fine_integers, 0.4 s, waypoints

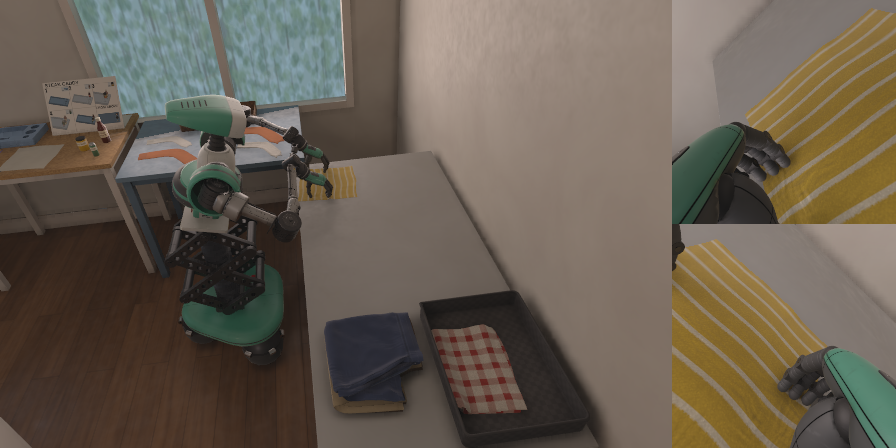R 477 50 15, 2 1 -100, 99 10 2, 59, tips 15 7 123, 21 80 125, 4 80 125, -13 81 122, -27 84 110. L 485 254 15, 2 0 -100, -100 9 -2, 60, tips 15 -6 124, 21 -81 125, 4 -81 125, -13 -81 122, -28 -84 109. Base. Camera 423 -1640 1173, 5 78 -62, 99 -12 -6
47709,5023,1465,21062,23272,308,5869,1539,672,12348,2079,8049,12519,397,8033,12486,-1268,8105,12162,-2739,8371,10960,48518,25363,1481,-21112,23090,-135,5957,1534,-646,12418,2096,-8105,12539,392,-8101,12515,-1253,-8102,12152,-2797,-8376,10940,0,0,0

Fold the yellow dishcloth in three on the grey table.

47237,5050,1225,21079,23302,183,4759,1522,1736,12456,2081,7516,12543,396,7816,12500,-1269,7510,12161,-2740,7681,10959,48008,25397,1139,-21161,23166,-101,5118,1514,-1593,12416,2098,-7677,12537,392,-7955,12507,-1255,-7625,12151,-2704,-7793,10940,11,-12,-1
